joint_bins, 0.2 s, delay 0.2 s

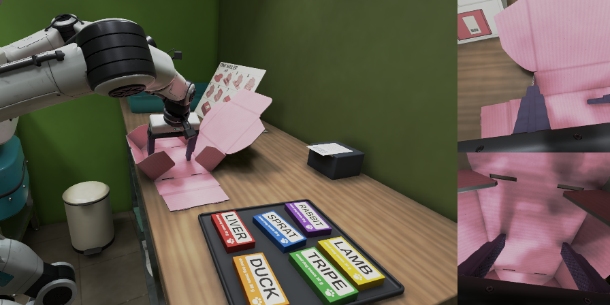R joints 113 31 -119 94 -53 48 144, 502 -35 19, 6 48 -88, -99 13 0, 104. L joints 120 23 -114 89 -86 63 57, 604 90 105, 48 -6 -88, -13 -99 0, 0. Torso joints 266. Base. Camera 224 -789 358, 51 78 -37, 85 -53 5

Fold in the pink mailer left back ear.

128 128 128 128 128 128 128 208 129 129 127 136 125 127 136 0 128 128 128 128
